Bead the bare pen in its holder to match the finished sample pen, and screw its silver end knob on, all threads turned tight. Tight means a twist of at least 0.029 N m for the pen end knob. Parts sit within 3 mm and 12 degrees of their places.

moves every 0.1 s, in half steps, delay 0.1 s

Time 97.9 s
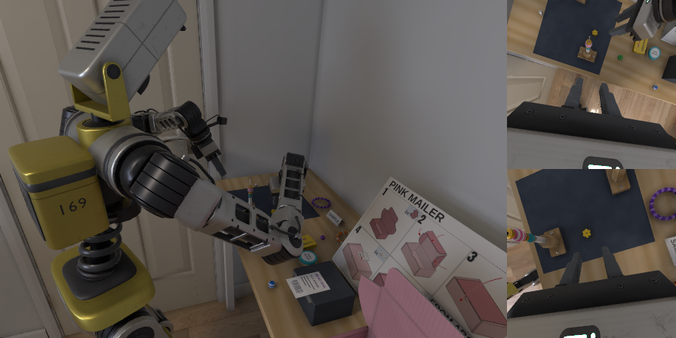C526 R523644480491589545598500519038e513611385 L474609470539591516538500407031e406582512

R481532559
R486522540502500501500
R495512520
hold
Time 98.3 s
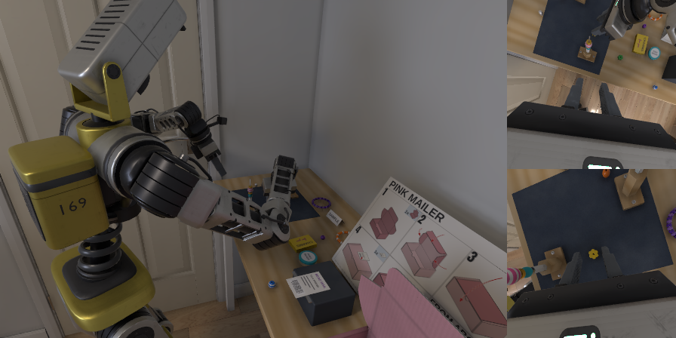C526 R518651492491589546598500519038e507610397 L474609470539591516538500407031e406582512

hold
hold
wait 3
R500512500500504500500
R501524498500510500500
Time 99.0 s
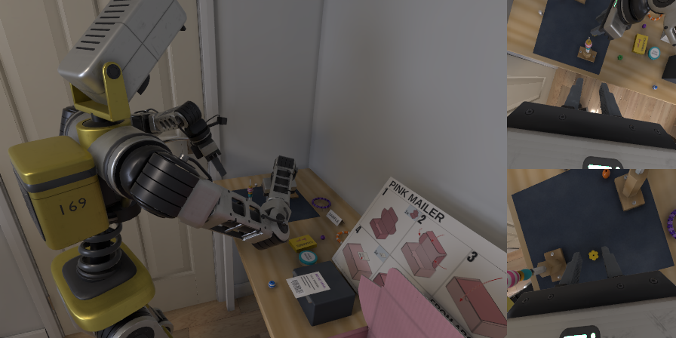C526 R518651492491588546598500519038e507610396 L474609470539591516538500407031e406583512

R499532497500510500500
R500534500500506500500
R500532500500504500500
R500524500e499502497
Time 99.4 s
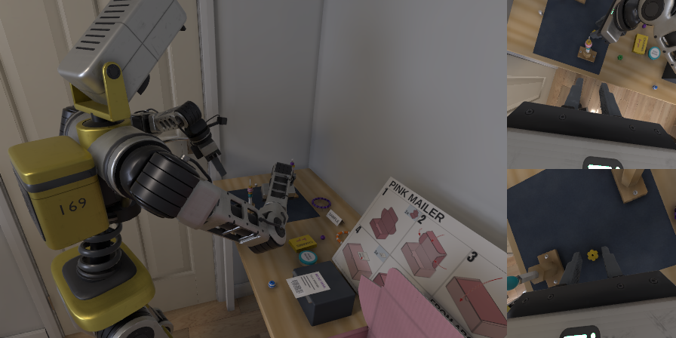C526 R518657491494588546599500513038e505612396 L474609470539591516538500407031e406583512

R500514500
hold
hold
R500498500500500500462
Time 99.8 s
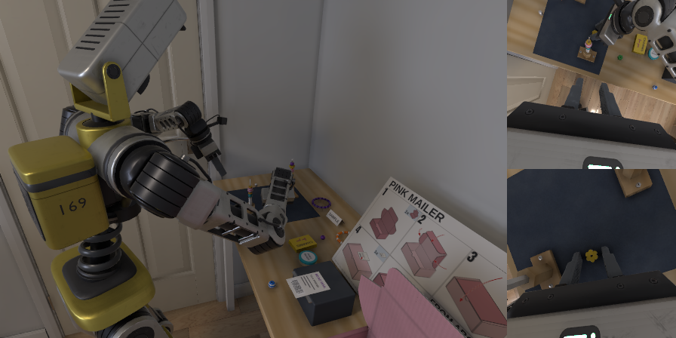C526 R519661491495588546599500512038e504612396 L474609470539591516538500407031e406582512

hold
R500500500
hold
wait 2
R498480499500496500500
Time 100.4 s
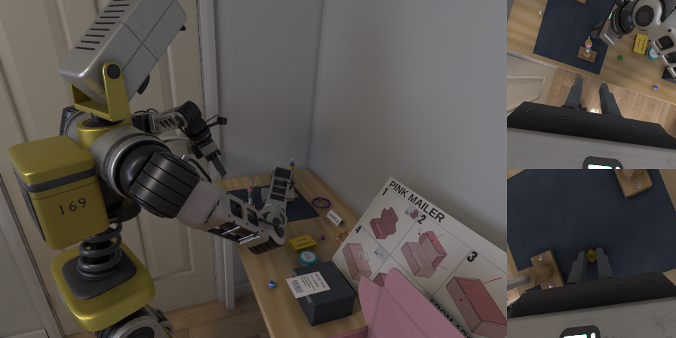C526 R519660491495588547599500512019e504612396 L474609470539591516538500407031e406582512

R495456496500490500500
R492434489500486500500
R485420480500484500500
R477414469500480500500
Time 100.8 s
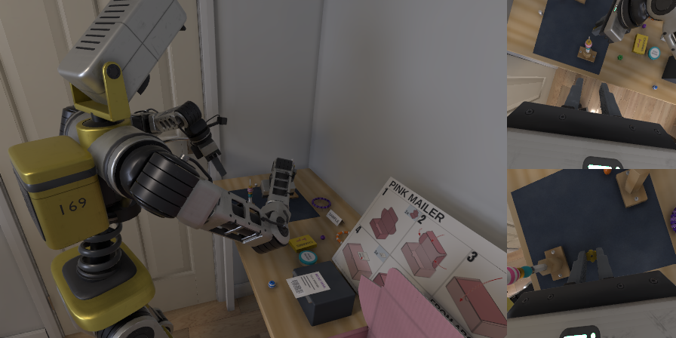C526 R517649490491588546598500519019e507611395 L474609470539591516538500407031e406582512

R471416462500478500500e528486478
R465418457499480502500e528486478
R463422452499480502500e523488480
R463428452499482502500e518488482
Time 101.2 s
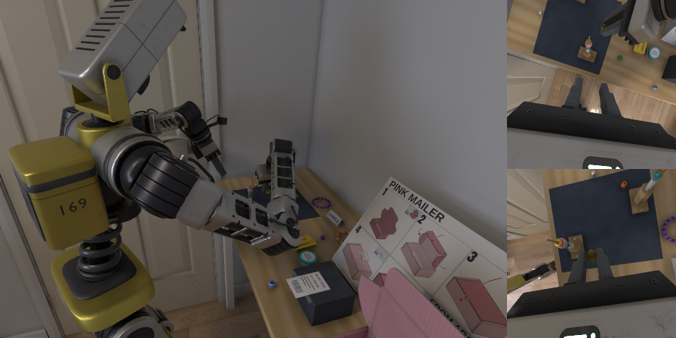C526 R510631481484588545594499534019e513609390 L474609470539591516538500407031e406583512

R466434455497482501500
R472450465498486499500
R483466476500492500500
R490484489499496502500
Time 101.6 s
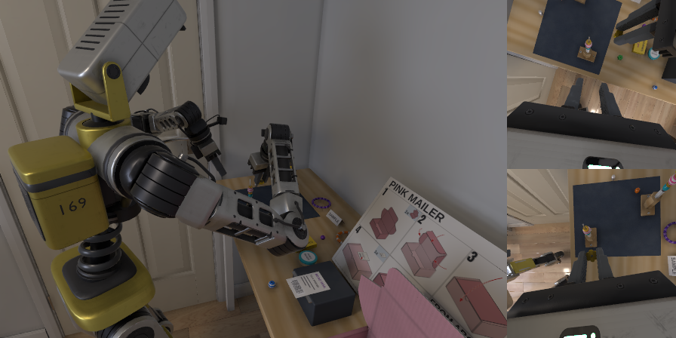C526 R504618472480588542589499545019e516606387 L474609470539591516538500407031e406582512

R497494496499498502500
hold
hold
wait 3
R492504516
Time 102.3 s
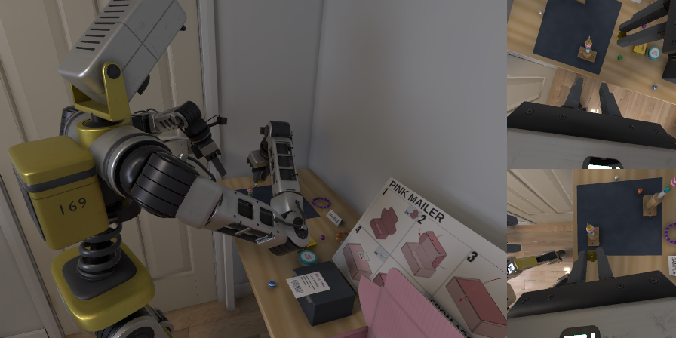C526 R503616471478588541589500546019e516606386 L474609470539591516538500407031e406582512

R484506534
R479504543
R478504547
R480506548
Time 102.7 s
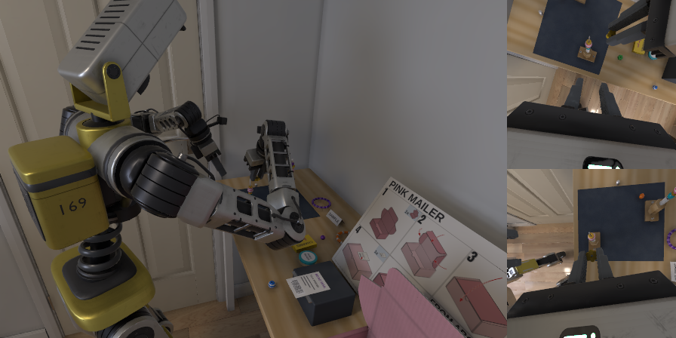C526 R500617477478589541589500546019e514605392 L474609470539591516538500407031e406582512

R479510543
R486514529
R494520513
R498522504
